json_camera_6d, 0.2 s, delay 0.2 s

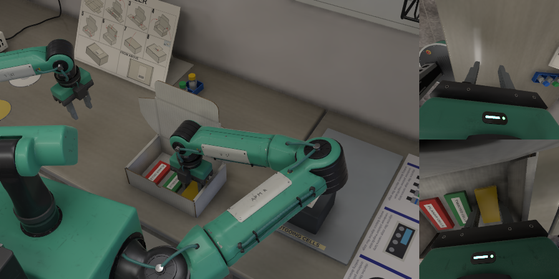R -45 140 1480, 6 69 72, 84 35 -41, 43. L -380 -88 1548, 8 64 77, 64 -62 45, 44. Base. Camera 1177, -5 -69 -72
{"right": {"position": [-0.045, 0.140, 1.480], "rotation": [0.534, -0.628, 0.566, 0.843, 0.351, -0.407], "gripper": 0.043}, "left": {"position": [-0.380, -0.088, 1.548], "rotation": [-0.763, -0.457, 0.457, 0.642, -0.619, 0.452], "gripper": 0.044}, "base": [0.000, 0.000, 0.000]}

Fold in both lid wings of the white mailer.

{"right": {"position": [-0.046, 0.113, 1.451], "rotation": [0.534, -0.628, 0.566, 0.843, 0.351, -0.406], "gripper": 0.055}, "left": {"position": [-0.326, -0.107, 1.487], "rotation": [-0.788, -0.427, 0.444, 0.612, -0.626, 0.484], "gripper": 0.044}, "base": [0.000, 0.000, 0.000]}
